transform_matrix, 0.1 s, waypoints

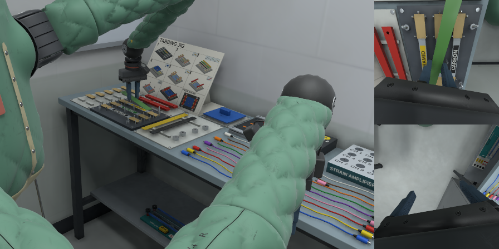R 721 -6 1072, 0 0 -100, 0 100 0, 110. L 125 929 907, 1 0 -100, -73 -69 0, 24. Base. Camera 636 -672 1500, -15 91 -39, 98 19 5
right matrix: -1.000 0.000 -0.002 0.721 0.000 1.000 0.000 -0.006 0.002 0.000 -1.000 1.072; gripper: 0.110
left matrix: 0.688 -0.725 0.007 0.125 -0.725 -0.688 -0.004 0.929 0.007 -0.002 -1.000 0.907; gripper: 0.024
base: 0.000 0.000 0.000

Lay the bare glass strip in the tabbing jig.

right matrix: -1.000 0.000 -0.001 0.721 0.000 1.000 0.001 -0.007 0.001 0.001 -1.000 1.072
left matrix: 0.809 -0.587 0.007 0.093 -0.587 -0.809 -0.004 0.941 0.008 -0.001 -1.000 0.893; gripper: 0.019
